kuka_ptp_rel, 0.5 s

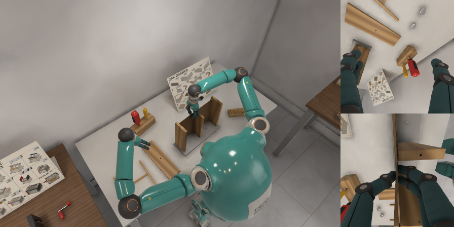R joints 118 56 -81 111 -70 87 76, 410 -78 256, 0 -1 -100, -100 -6 0, 0, tips 0 -7 144, 12 6 146, -12 6 146. L joints 137 108 -101 117 -65 78 70, 419 335 336, 28 -23 -93, 81 58 10, 126, tips 0 75 146, 12 -74 146, -12 -74 146. Torso joints 453. Base. Camera -181 536 1403, 48 -36 -80, -61 -79 -2

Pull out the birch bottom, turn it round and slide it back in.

R: PTP_REL {A1 0.85, A2 0.21, A3 0.66, A4 -0.63, A5 1.08, A6 1.07, A7 -0.38}
